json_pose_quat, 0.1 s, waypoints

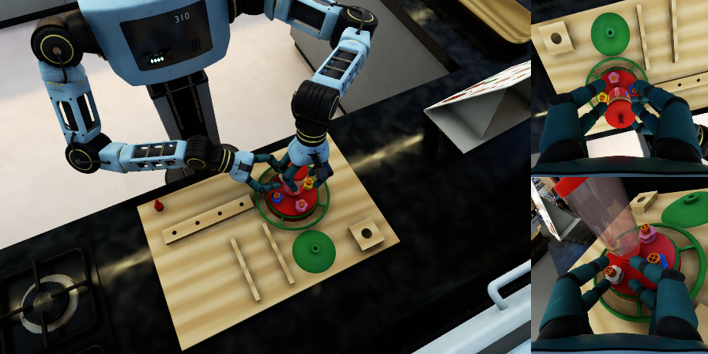R 445 131 75, 46 78 -43, 64 -63 -45, 25, tips 19 -21 131, 19 21 131, -19 21 131, -19 -21 131. L 533 155 198, 19 -10 -98, -24 -97 5, 35, tips 18 26 131, 19 -25 130, -19 -25 130, -19 25 130. Base. Camera 805 -77 880, -41 20 -89, 42 91 1
{"right": {"position": [0.445, 0.131, 0.075], "rotation": [0.374, -0.818, -0.217, -0.380], "gripper": 0.025, "thumb": [0.019, -0.021, 0.131], "index": [0.019, 0.021, 0.131], "middle": [-0.019, 0.021, 0.131], "ring": [-0.019, -0.021, 0.131]}, "left": {"position": [0.533, 0.155, 0.198], "rotation": [0.037, 0.987, -0.119, 0.102], "gripper": 0.035, "thumb": [0.018, 0.026, 0.131], "index": [0.019, -0.025, 0.130], "middle": [-0.019, -0.025, 0.130], "ring": [-0.019, 0.025, 0.130]}, "base": [0.000, 0.000, 0.000]}

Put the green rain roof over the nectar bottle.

{"right": {"position": [0.446, 0.130, 0.069], "rotation": [0.372, -0.821, -0.217, -0.375], "gripper": 0.026, "index": [0.019, 0.021, 0.132], "middle": [-0.019, 0.040, 0.134], "ring": [-0.019, -0.022, 0.131]}, "left": {"position": [0.569, 0.151, 0.180], "rotation": [0.058, 0.973, -0.145, 0.169], "gripper": 0.017, "thumb": [0.018, 0.022, 0.130], "index": [0.019, -0.020, 0.129], "middle": [-0.019, -0.020, 0.129], "ring": [-0.019, 0.020, 0.129]}, "base": [0.000, -0.001, 0.000]}
